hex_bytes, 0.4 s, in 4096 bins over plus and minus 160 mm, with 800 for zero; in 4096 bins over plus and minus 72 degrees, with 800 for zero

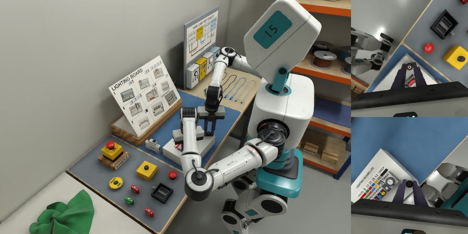R 161 852 867, 0 100 0, 100 0 -2, 24. L 42 849 712, 0 100 0, -97 0 -23, 24. Base. Camera 926, -1 65 76, 100 2 0

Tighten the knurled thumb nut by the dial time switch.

8037F97F67FD7FF308B26800800800800800800DD6800800800
